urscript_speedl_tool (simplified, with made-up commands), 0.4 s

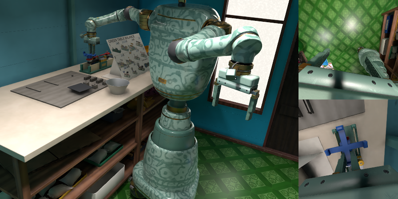R -385 473 1893, 0 100 -1, -88 1 47, 15. L 284 334 750, 0 100 0, -67 0 74, 110. Base. Camera 603, 3 39 92, 100 -7 0

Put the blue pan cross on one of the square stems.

right: speedl(in_tool([0.000, 0.001, 0.015, 0.00, -0.01, 0.00]), a=5)
right: rq_move(198)
left: speedl(in_tool([0.000, 0.000, 0.000, 0.00, 0.00, 0.00]), a=5)
left: rq_move(0)
set_base([0.000, 0.000, 0.000])
